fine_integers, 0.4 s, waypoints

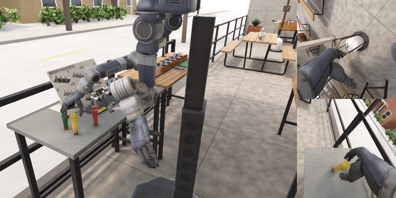R 483 216 119, 0 0 -100, 78 63 0, 51, tips 15 14 125, 23 80 125, 6 80 125, -10 40 66, -21 39 59. L -29 463 213, -58 -43 -69, 5 -87 50, 96, tips 15 12 123, 21 -106 124, 4 -106 125, -13 -107 122, -28 -104 102. Base. Camera -182 1053 682, 27 -87 -42, -95 -30 3
48306,21613,11874,13570,28300,55,5127,1452,1381,12476,2337,7994,12525,598,8023,12527,-1029,4031,6614,-2134,3875,5934,-2852,46339,21305,24962,-1537,-8250,9600,1505,1200,12308,2110,-10567,12423,401,-10621,12529,-1254,-10689,12154,-2814,-10437,10222,0,0,0

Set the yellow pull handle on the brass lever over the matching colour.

48390,21602,11855,13572,28291,75,3083,1452,2781,12476,2337,6795,12525,598,6823,12527,-1032,4031,6626,-2098,3879,5938,-2833,46350,21286,24974,-1533,-8247,9600,1504,1200,12308,2110,-10567,12423,401,-10621,12530,-1255,-10690,12154,-2815,-10437,10222,-1,1,-2
